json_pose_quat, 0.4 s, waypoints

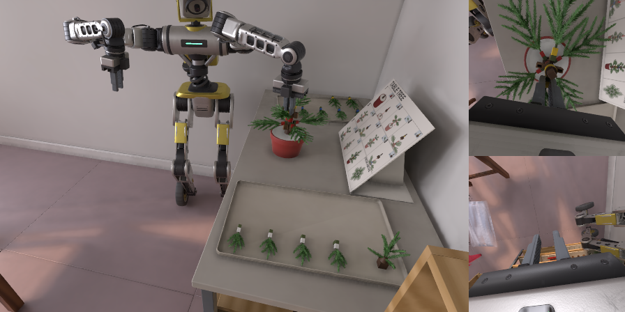R 396 -252 1015, -2 -16 -99, -99 12 0, 25. L 465 398 967, -14 8 -99, 51 86 0, 8. Base. Camera 1374 242 1376, -83 -4 -56, -5 100 1
{"right": {"position": [0.396, -0.252, 1.015], "rotation": [0.061, 0.663, -0.744, 0.054], "gripper": 0.025}, "left": {"position": [0.465, 0.398, 0.967], "rotation": [0.076, -0.262, -0.962, -0.020], "gripper": 0.008}, "base": [0.000, 0.000, 0.000]}

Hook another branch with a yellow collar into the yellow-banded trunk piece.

{"right": {"position": [0.396, -0.252, 1.014], "rotation": [0.061, 0.663, -0.744, 0.053]}, "left": {"gripper": 0.025}}
